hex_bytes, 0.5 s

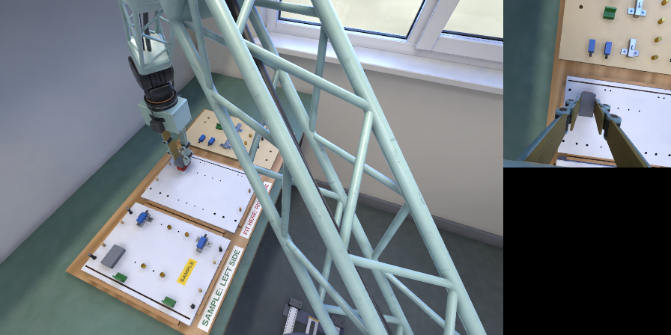R -258 661 591, 0 100 0, 93 0 -38, 35. Camera 750, 0 78 63, 100 0 0

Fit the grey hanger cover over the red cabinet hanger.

8057FA81A8008007FFFEB
